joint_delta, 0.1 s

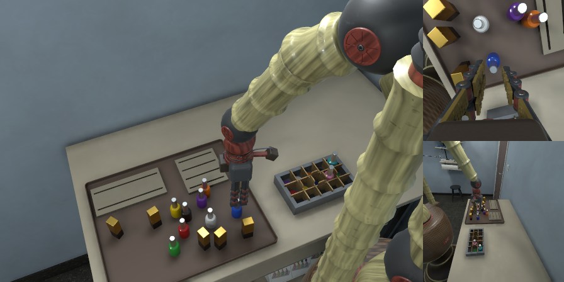R joints -43 5 35 111 0 28 -54, 347 297 109, 0 0 -100, 99 11 0, 28. Torso joints 254. Base. Camera -234 344 1011, 65 2 -76, -1 -100 -3

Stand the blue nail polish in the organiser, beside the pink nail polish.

R500516511494500479500500
